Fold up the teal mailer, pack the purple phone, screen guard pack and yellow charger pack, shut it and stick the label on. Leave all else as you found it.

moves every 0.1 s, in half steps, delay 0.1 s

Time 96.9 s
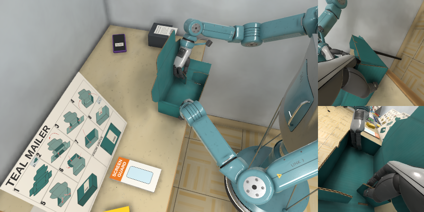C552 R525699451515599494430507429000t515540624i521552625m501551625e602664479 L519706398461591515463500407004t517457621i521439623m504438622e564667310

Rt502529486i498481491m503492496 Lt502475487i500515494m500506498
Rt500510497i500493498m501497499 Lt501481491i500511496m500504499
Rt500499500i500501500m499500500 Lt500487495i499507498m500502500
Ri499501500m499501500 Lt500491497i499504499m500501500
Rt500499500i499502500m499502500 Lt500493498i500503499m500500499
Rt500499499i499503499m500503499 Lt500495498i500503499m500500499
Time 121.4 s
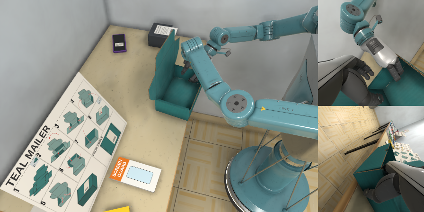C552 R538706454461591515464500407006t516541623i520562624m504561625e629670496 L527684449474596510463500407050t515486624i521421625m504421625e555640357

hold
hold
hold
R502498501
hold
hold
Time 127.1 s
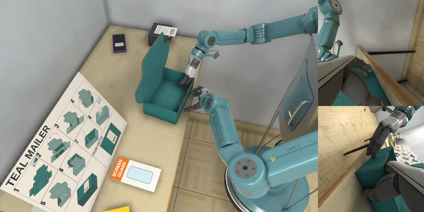C552 R524707449460591513470500405005t517540624i520562624m504560625e616669488 L530704415439574529457500410080t515501624i521405625m504406625e555652311

R438502476500492500500 L448500479500492500500
R442502478500494500500 L452500480500492500500
R452502480502494501500 L458502481500494500500
R461502485 L465502485500496500500
R474502489500498500500 L478500491500496500500
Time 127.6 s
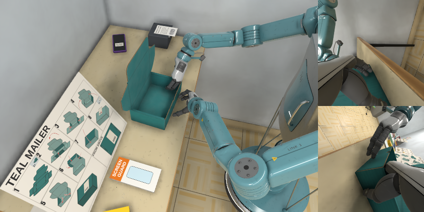C552 R509707443459591510476500403005t517540624i520562624m504560625e602665478 L518704410438574525463501407080t515501624i521405625m504406625e553648309

L490500497
hold
R499502502 L500500500
hold
hold
R500500500t500502500i500499500m500499500 L507486499
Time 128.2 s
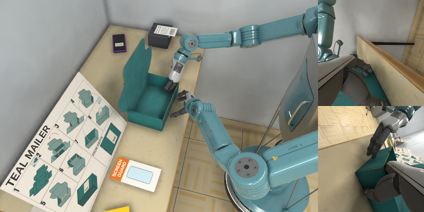C552 R507707442459591510477500403005t517540624i520562624m504560625e598663475 L515704409438574524464501407080t515501624i521405625m504406625e553647309

R498500499t500499500i500501500m500501500 L518462496
R499498497 L524444492
R500494496t500498500i500502500m500502500 L526440493
R500484496t500498500i500503500m500503500 L521456495
R501472498t500497500i500503500m500504500
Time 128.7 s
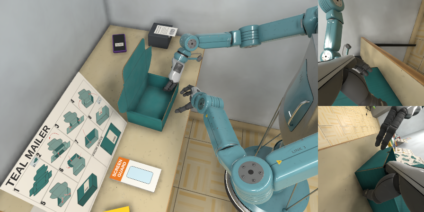C552 R507706441459591510476500403009t517538624i520564624m504562626e598663475 L521693408437574524464501407080t515501624i521405625m504406625e553644305

R503458499t499487500i500510501m500508500
R504444500t499482500i500516501m500512500
R507436499t499478500i501520501m500516500
R507434499t499479500i501520500m500518499
R505452498t499480500i501519500m500518500 L500500500
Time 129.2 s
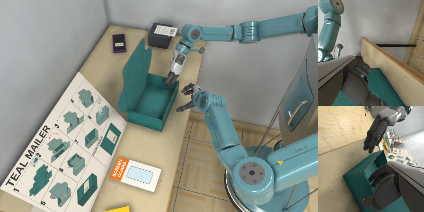C552 R508693441459591510476500403047t516518624i521583626m504577626e598660478 L521692407438574524464501407080t515501624i521405625m504406625e553643304

R501478498t500484500i500514500m500514500
R500496500500500500500t500490500i500506500
Ri500499500
Rt500498500i500497500m500502500
R516502504496506513500t500494500i500504500m500507500 L514500480497498487500
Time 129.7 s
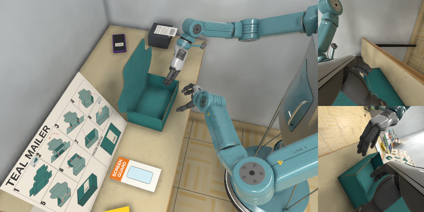C552 R508688441459591510476500403081t515499624i521597626m504594626e597658479 L521692407438574524464501407080t515501624i521405625m504406625e553643304

R538502508490516533500t500494500i500504500 L536500451496496467500
R559498503483524543500 L551500429496494453500e513460442
R570494486476526544500 L556500423499492448500e520464438
R576488464471526537500 L555504420497492447500
R582484447468524524500 L555506422497492447500
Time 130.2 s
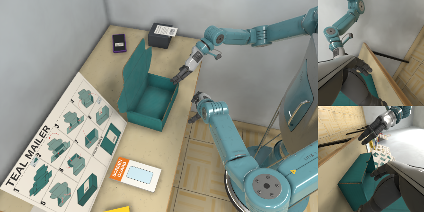C552 R520687439436576508463478410092t515493624i521600626m504601626e617672487 L533692392464591520471510405080t515501624i521405625m504406625e556637294

R587480447466522505500 L555504422497492447500
R589482455467518486500 L555504422497492447500
R587484474470516470500e543528472 L540504442498494459500
R582490496476514459500e527510491 L518502473
R579496521481510453500e514494516
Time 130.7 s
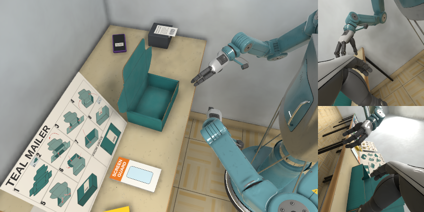C552 R543682428442582498445459428092t515493624i521600626m504601626e637685480 L546694375502598517483518403080t515501624i521405625m504406625e565635280

R573500541486508448500e509480536 L500500500
R569504555488508447500e509472545
R566506564490506448500e513468551
R550506552493504461500
R523502525497502479500
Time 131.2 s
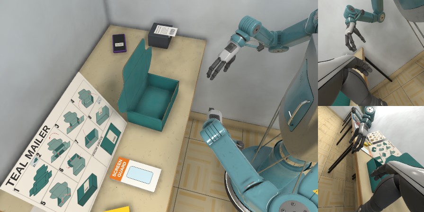C552 R563683440481598490426479437092t515493624i521600626m504601626e642681488 L547694374503598517483517403080t515501624i521405625m504406625e565635279

R505500507
hold
hold
hold
B501500501
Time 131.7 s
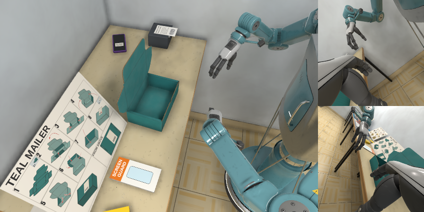C552 R565683442487599489424483437092t515493624i521600626m504601626e642679491 L547694374503598517483517403080t515501624i521405625m504406625e565635279

B508497507
B520493519
B533489531
B544486541
B552484548
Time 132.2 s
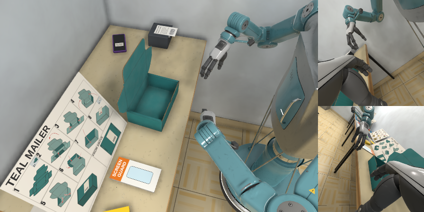C552 R552683442488599488429483432092t515493624i521600626m504601626e629679494 L538693373501598517489517402080t515501624i521405625m504406625e564635279

B556483553
B558482555
L500500500 B556483553
B550484548
B542487540
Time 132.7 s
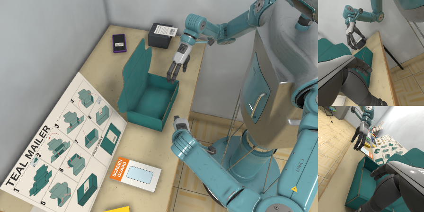C552 R514684435490599486444483419092t515493624i521600626m504601626e580679502 L514694365498599517509517402080t515501624i521405625m504406625e558635278

B531490530
B518494518
hold
hold
hold
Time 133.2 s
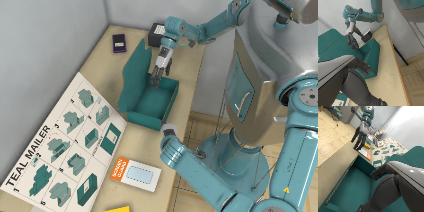C552 R500683430492599485450483415092t515493624i521600626m504601626e555679502 L506694360497598517517517403080t515501624i521405625m504406625e555635277

hold
hold
hold
R509454522487488500500
R517408547472474497500
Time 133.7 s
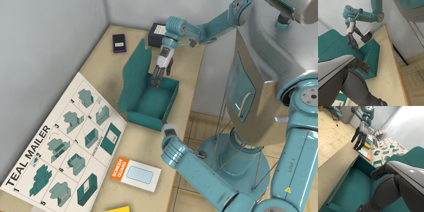C552 R501683431492598484451482415092t515493624i521600626m504601626e556679502 L506694360497598517516517403080t515501624i521405625m504406625e556635277

R513390564466468496500e497464541
R502398572464468496500e489472526
R479414586466472492500e480474517
R456436597470480489500e470472512
R433472603479492489500
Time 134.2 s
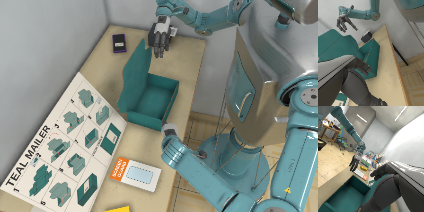C552 R500657448503589455472458414092t515493624i521600626m504601626e554671511 L506693360497598517516517403080t515501624i521405625m504406625e555635277

R420508603488502487500
R414532596500514487500
R413546589509522487500
R415556585515530487500
R418560584519534489500
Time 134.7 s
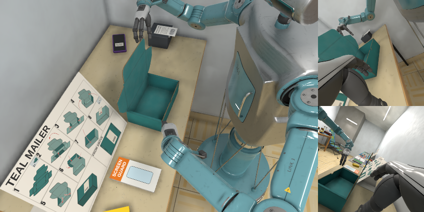C552 R480662473509586450459457419092t515493624i521600626m504601626e546663513 L506694361497598517516517403080t515501624i521405625m504406625e555635277

R422562584521536488500
R425562583523540489500
R428560581525542490500
R433558581529544492500
R435556581529546492500
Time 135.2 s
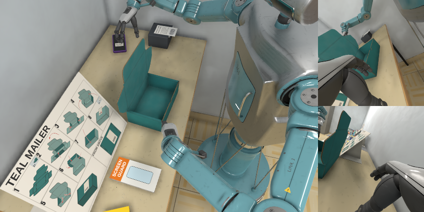C552 R460678495504593464430477432092t515493624i521600626m504601626e540656513 L506694361497598517516517403080t515501624i521405625m504406625e555635277

R438554583530548495500
R441552582530550495500
R445550584531552496500
R446546585531552496500
R454540580530550497500
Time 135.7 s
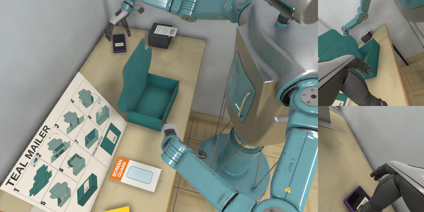C552 R445692517500599488406496466092t515493624i521600626m504601626e534651511 L506694361497598517516517403080t515501624i521405625m504406625e555635277

R471524550521532499500
R488508519
R497500505
hold
hold
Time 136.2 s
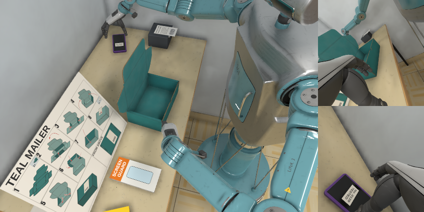C552 R440696527500600500401500483092t515493624i521600626m504601626e530649509 L506694361497598517516517403080t515501624i521405625m504406625e555635277

hold
hold
hold
R502502501
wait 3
R504504500501502498500
R512510499
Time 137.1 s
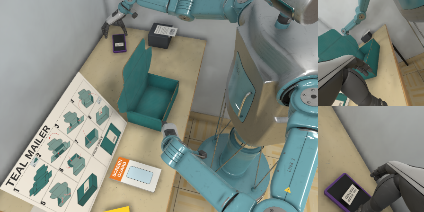C552 R440696527500600500401500484092t515493624i521600626m504601626e530649509 L506694361497598517516517403080t515501624i521405625m504406625e555635277

R516512499500502500500
R514514498
R509536500
R504558500
R501552498
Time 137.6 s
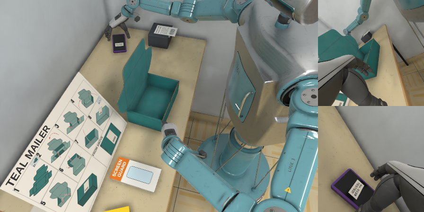C552 R443702527500600500401500485092t515493624i521600626m504601626e534653510 L506693360497598517516517403080t515501624i521405625m504406625e555635277

R500534500
R500514500
hold
R500504500
hold
Rm501501500
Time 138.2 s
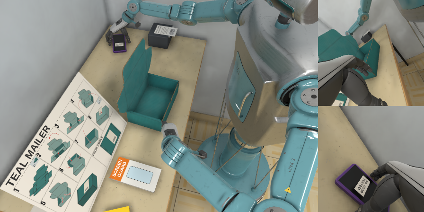C552 R443708527499600500401499485092t515493624i521600626m504600625e533655508 L506694360497598517516517403080t515501624i521405625m504406625e555635277

Rt500503500i500498500m500498500
Rt500509500i500492500m500492500
Rt500512500i500489500m500488500
Rt500511500i500490500m500488500
Rt500511500i500490500m500488500
Rt500502500i500501500m500500501
Rt500509500i500497500m500499500
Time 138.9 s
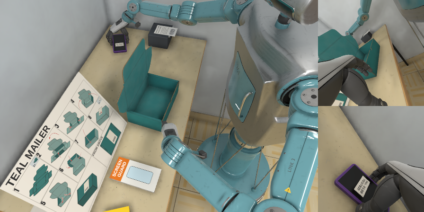C552 R443708526499600500401499485070t515504624i521589626m504589625e533655508 L506694360497598517516517403080t515501624i521405625m504406625e555635277

Rt501517500i500492500m500498500
Rt501519499i499489500m500496499
Rt501520499i499488500m500493500
hold
Ri500487500
hold
R500500500 L500494500
R500480500 L498462495
R499452497500504500500 L496426489
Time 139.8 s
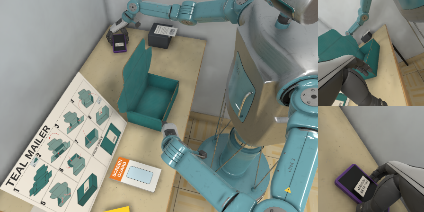C552 R443708526500600500401500485068t515506625i521589626m504589625e533655508 L506693360497598517516517403080t515501624i521405625m504406625e556635277

R487416487500512513500 L496406487
R479402471500522527500 L497412487
R489432450497534532500 L497446492
R509478433493542532500 L499480497
R539524426492540521500
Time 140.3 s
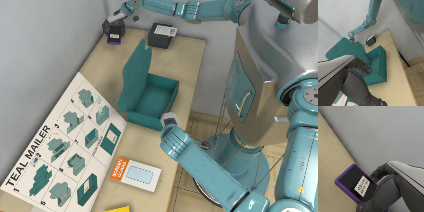C552 R440691521485599501401485500068t515506625i521589626m504589626e541658513 L505674358497598517516517403080t515501624i521405625m504406625e558628275

R565548428492534507500
R585550433492528494500
R597536436492524485500
R603514437495522479500
R605492438496518476500
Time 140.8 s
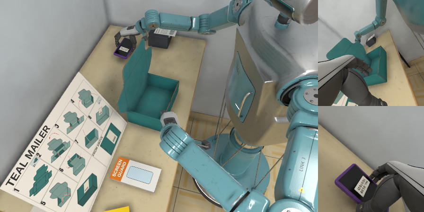C552 R457700503481598501407481531068t515506625i521589626m504589626e559673511 L505673358497598517516517403080t515501624i521405625m504406625e557628275

R601468441497514474500
R593458448497512474500
R558470469
R521488488500502491500
hold
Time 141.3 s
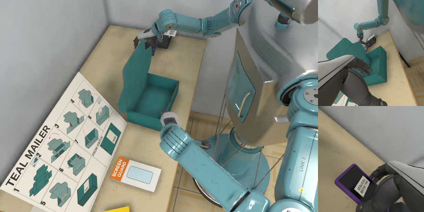C552 R481694489498600500410498543068t515506625i521589626m504589626e564675511 L505673358497598517516517403080t515501624i521405625m504406625e557628275

hold
R501498498
R501488498e499492497 L500490500e504504502
R500470500e501482489 L500472500e506508505
R500454500499500502500e502472483 L502456501e509504509
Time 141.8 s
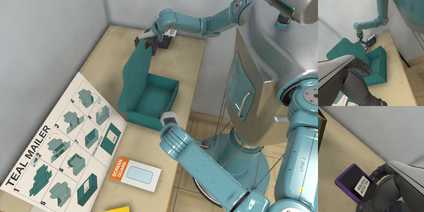C552 R482693489500600500410500543068t515506625i521589626m504589626e563674511 L505673358497598517516517403080t515501624i521405625m504406625e558628275

R500444500e499468479 L503448499499500502500e510498512
R500446500e498466481 L500448500e507492513
R500454500e500466482 L500454500e504488513
R500460500e502466483 L500460500e504488513
R500460500e502466483 L498462499e505490516
